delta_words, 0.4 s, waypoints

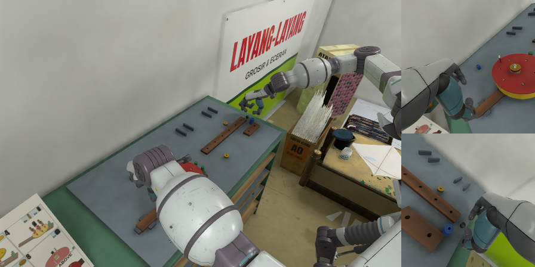R 343 813 1228, 1 100 0, -89 1 46, 15, tips 24 33 133, 26 83 135, 8 54 93. L -135 675 532, 1 100 -1, 64 -1 -76, 27, tips 24 -25 133, 25 -91 135, 8 -54 93. Base. Camera 1677, 4 63 78, 100 -7 0

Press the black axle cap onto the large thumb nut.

R down 4 tipaway 0 close 1t500500499i500500500m501500500 L right 0 open 1t501500500i500500500m500500500 B500500500
